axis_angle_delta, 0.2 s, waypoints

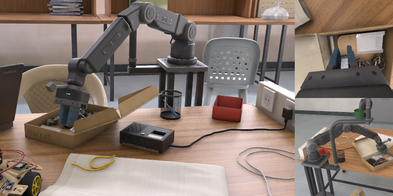R 410 -514 812, 35 -24 -90, -57 -82 0, 20. Camera 1523 -513 1249, -93 22 -31, 22 98 3

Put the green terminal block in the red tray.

position: -0.4 1.1 4.6; rotation: 0.53 -0.76 -0.37 2.7; gripper: 1.4
